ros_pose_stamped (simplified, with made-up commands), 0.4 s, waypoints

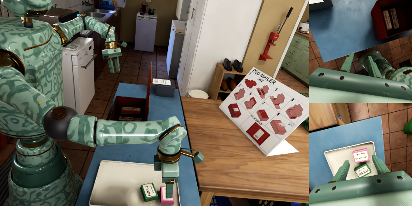R 642 -417 67, 13 0 -99, -1 -100 0, 68. L 374 272 158, 24 -25 -94, -51 -85 10, 40. Base. Camera 522 -878 628, 8 86 -50, 99 -2 12
right_pose: {position: {x: 0.6417, y: -0.4173, z: 0.0672}, orientation: {x: 0.998, y: -0.003, z: 0.064, w: 0.001}}
right_gripper: {position: 0.0676}
left_pose: {position: {x: 0.3736, y: 0.2720, z: 0.1578}, orientation: {x: 0.950, y: -0.255, z: 0.152, w: 0.093}}
left_gripper: {position: 0.0401}
base: {forward: 0.0000, left: 0.0000, turn_left: 0.000}

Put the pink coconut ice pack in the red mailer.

right_pose: {position: {x: 0.6421, y: -0.4193, z: 0.0279}, orientation: {x: 0.998, y: 0.001, z: 0.070, w: 0.005}}
left_pose: {position: {x: 0.3730, y: 0.2718, z: 0.1579}, orientation: {x: 0.950, y: -0.255, z: 0.152, w: 0.093}}
